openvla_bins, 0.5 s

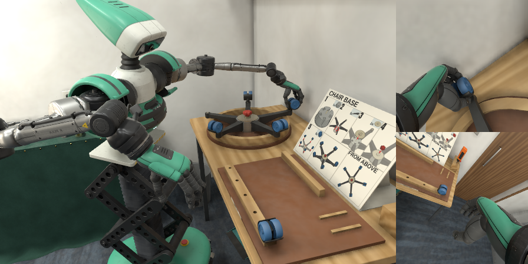R -43 139 606, 8 90 42, 99 -4 -10, 49, tips 15 15 124, 21 79 125, 4 79 125, -13 80 122, -28 81 109. L 496 -145 1472, 14 91 39, -98 17 -5, 45, tips 16 -18 124, 21 -78 125, 4 -77 125, -13 -78 122, -27 -87 110. Base. Camera 637, -9 -91 -41

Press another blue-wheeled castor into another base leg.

128 128 128 128 128 128 132 128 128 128 128 128 128 128 128 128 128 128 128 128 128 128 129 129 128 128 128 128 149 127 145 131 128 116 129 128 119 129 128 121 128 128 124 127 128 128 128
